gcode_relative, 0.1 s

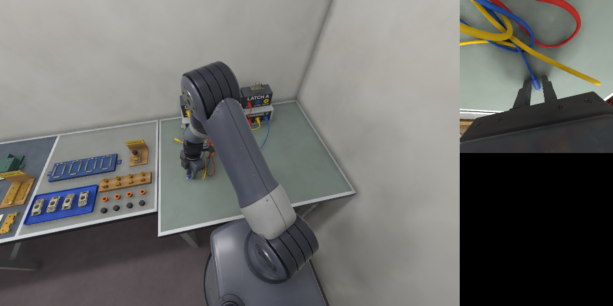R 438 229 14, -14 22 -96, -84 -54 0, 24. Base. Camera 12 139 753, 56 -12 -82, -20 -98 0

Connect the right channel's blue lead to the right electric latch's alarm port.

G91 G1 X0.6 Y-0.2 Z-0.5 A0.0 B0.0 C0.0 S0.3
